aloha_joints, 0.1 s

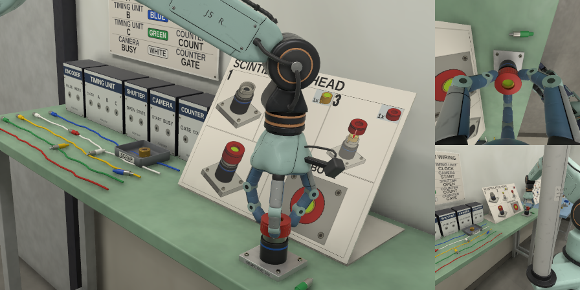R joints 0 49 62 0 61 166, 631 1 76, 0 0 -100, -97 -25 0, 40, tips 0 -27 146, 25 14 146, -24 15 146. Torso joints 287. Base. Camera 474 -751 460, 7 94 -33, 100 -7 4
[-0.002, 0.859, 1.088, -0.003, 1.073, 2.893, 0.28, 0.000, -0.027, 0.146, 0.025, 0.014, 0.146, -0.024, 0.015, 0.146, 0.287, 0.000, 0.000, 0.000]

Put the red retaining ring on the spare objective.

[-0.001, 0.859, 1.091, -0.001, 1.069, 2.922, 0.18, 0.000, -0.011, 0.140, 0.006, 0.003, 0.137, -0.006, 0.003, 0.137, 0.287, 0.000, 0.000, 0.000]
